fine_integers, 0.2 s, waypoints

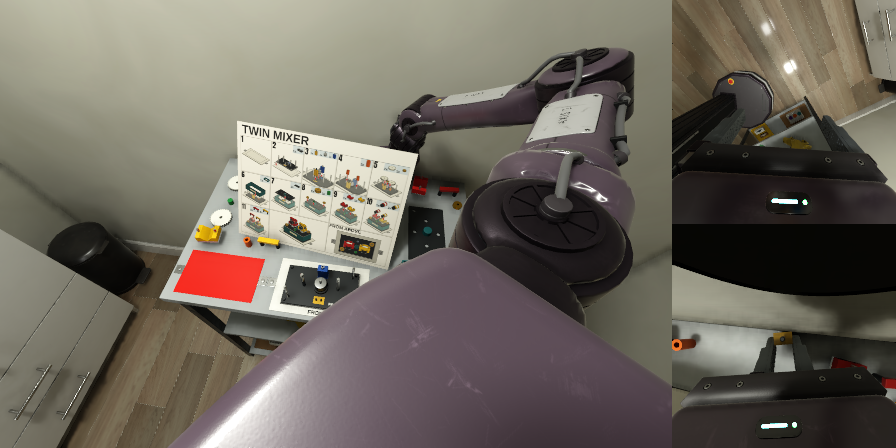R 427 -634 45, 29 -28 -91, -70 -72 0, 23. L 339 299 193, 0 1 -100, 100 0 0, 110. Base. Head -46 56. Camera 105 -54 687, 39 -41 -83, -72 -69 0
42703,-63389,4469,27149,-10984,5767,2266,33918,29926,19289,-22190,-22167,-52,11000,0,0,0,-8071,9689

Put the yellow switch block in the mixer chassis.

41255,-62726,7094,27726,-9989,5472,24,33828,29956,19309,-22204,-22181,-49,11000,-2,0,2,-8042,9686
